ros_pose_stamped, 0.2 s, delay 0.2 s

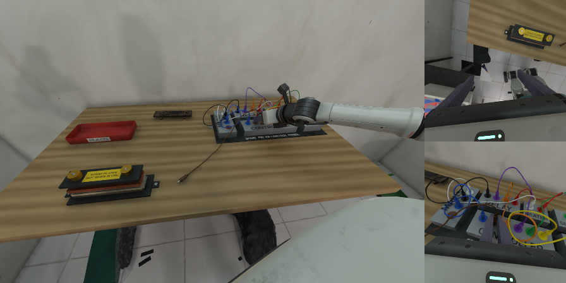R 552 -499 64, 79 -16 -60, -20 -98 -1, 12. L 410 326 287, 0 0 -100, 0 -100 0, 128. Base. Head -29 42. Camera 143 -39 440, 66 -36 -66, -48 -88 0
right_pose: {position: {x: 0.5523, y: -0.4990, z: 0.0643}, orientation: {x: 0.890, y: -0.092, z: 0.446, w: 0.041}}
right_gripper: {position: 0.0116}
left_pose: {position: {x: 0.4100, y: 0.3262, z: 0.2868}, orientation: {x: 1.000, y: 0.000, z: 0.000, w: 0.000}}
left_gripper: {position: 0.1280}
base: {forward: 0.0000, left: 0.0000, turn_left: 0.000}
head: {pan: -0.498, tilt: 0.726}

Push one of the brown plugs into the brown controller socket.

right_pose: {position: {x: 0.5498, y: -0.5017, z: 0.0432}, orientation: {x: 0.897, y: -0.097, z: 0.429, w: 0.042}}
right_gripper: {position: 0.0000}
left_pose: {position: {x: 0.4106, y: 0.3256, z: 0.2866}, orientation: {x: 1.000, y: 0.000, z: 0.000, w: 0.000}}
